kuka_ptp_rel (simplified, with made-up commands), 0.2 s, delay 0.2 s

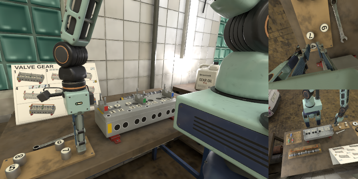R joints -53 44 -6 112 11 25 -51, 331 333 869, 0 0 -100, 100 0 0, 29. Torso joints 440. Base. Camera -89 393 1159, 81 -52 -27, -53 -85 2

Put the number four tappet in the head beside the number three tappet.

PTP_REL {A1 -0.51, A2 -3.55, A3 -0.65, A4 0.66, A5 -0.77, A6 2.86, A7 0.65}
GRIP(20.2)
